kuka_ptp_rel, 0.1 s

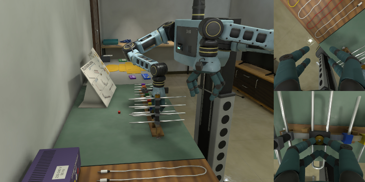R joints 67 15 -102 113 -119 83 26, 281 23 88, 1 0 -100, -22 -97 -1, 16, tips 19 -16 130, 19 16 131, -19 5 127, -19 -5 126. L joints 95 109 -82 133 -82 101 -32, 294 409 311, 0 0 -100, 56 -83 0, 50, tips 19 33 131, 19 -33 131, -19 -33 131, -19 33 131. Torso joints 744. Base. Camera 775 1015 579, -33 -88 -33, -93 36 -1

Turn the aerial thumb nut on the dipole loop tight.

R: PTP_REL {A1 -1.84, A2 -0.37, A3 1.78, A4 -0.99, A5 -1.03, A6 1.50, A7 10.72}
R: GRIP(1.4)
L: GRIP(49.6)
